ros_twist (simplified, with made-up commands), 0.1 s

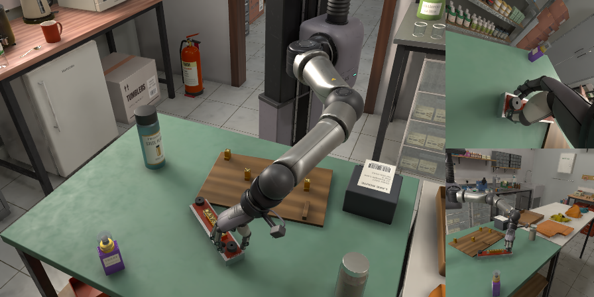R 334 -657 46, 1 2 -100, -64 -77 -2, 32, tips 13 17 104, 20 62 106, 5 61 105, -9 34 51. Base. Camera 800 -1006 749, -65 47 -59, 62 79 -5

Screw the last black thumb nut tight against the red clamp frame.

twist: {linear: {x: 0.002, y: -0.001, z: -0.008}, angular: {x: -0.04, y: -0.01, z: 1.70}}
gripper: {position: 0.032}
thumb: {thumb_x: 0.000, thumb_y: 0.000, thumb_z: 0.000}
index: {index_x: 0.000, index_y: 0.000, index_z: 0.000}
middle: {middle_x: 0.000, middle_y: 0.000, middle_z: 0.000}
ring: {ring_x: 0.000, ring_y: -0.008, ring_z: 0.019}
cmd_vel: {linear: {x: 0.000, y: 0.000}, angular: {z: 0.00}}
